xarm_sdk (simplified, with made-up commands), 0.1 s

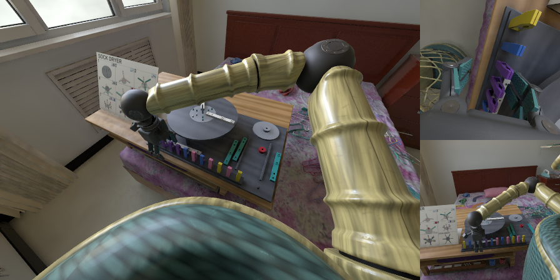R 383 339 57, 13 -1 -99, 99 -9 13, 80. Camera 122 29 523, 60 25 -76, 38 -93 0
arm.set_servo_cartesian([383.2, 338.8, 57.1, 172.3, 0.1, 84.9])
arm.set_gripper_position(609)

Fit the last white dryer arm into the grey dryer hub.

arm.set_servo_cartesian([383.5, 341.0, 44.9, 172.2, 0.2, 84.9])
